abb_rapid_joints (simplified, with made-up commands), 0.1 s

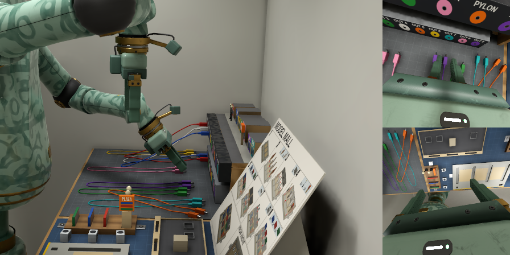R joints 114 49 -98 133 -108 104 -131, 325 -177 299, 0 0 -100, 0 -100 0, 110. L joints 33 41 -55 111 38 -78 73, 497 180 68, 63 -11 -77, -17 -99 -1, 22. Torso joints 415. Base. Camera 222 -1349 539, 19 96 -23, 98 -18 3
T_ROB_R: MoveAbsJ [114.3,49.1,-98.3,132.8,-108.1,104.5,-130.7], v10, fine, tool0;
T_ROB_R: g_MoveTo 110.0;
T_ROB_L: MoveAbsJ [33.0,40.5,-55.4,111.1,38.5,-78.2,72.8], v10, fine, tool0;
T_ROB_L: g_MoveTo 21.8;
Set_torso [414.6];
Set_base [0.0,0.0,0.0];

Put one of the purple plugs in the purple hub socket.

T_ROB_L: MoveAbsJ [32.5,40.4,-55.5,110.4,37.6,-77.1,72.4], v60, fine, tool0;
Set_base [0.2,-0.1,0.0];
